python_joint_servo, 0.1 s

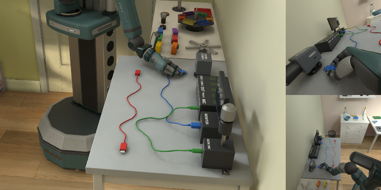R joints -85 51 107 -48 74, 87 674 12, -51 74 -44, 82 57 0, 7, tips 16 31 124, 16 61 125, 7 44 67. Torso joints 539. Base. Camera 1370 1352 796, -70 -47 -53, -57 82 3
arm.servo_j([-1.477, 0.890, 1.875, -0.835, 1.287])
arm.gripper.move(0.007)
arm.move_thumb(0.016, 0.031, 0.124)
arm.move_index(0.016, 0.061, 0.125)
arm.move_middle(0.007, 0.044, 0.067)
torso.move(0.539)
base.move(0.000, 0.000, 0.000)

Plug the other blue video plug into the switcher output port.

arm.servo_j([-1.463, 0.826, 1.878, -0.773, 1.282])
arm.gripper.move(0.000)
arm.move_thumb(0.017, 0.048, 0.118)
arm.move_index(0.019, 0.045, 0.119)
arm.move_middle(0.007, 0.044, 0.064)
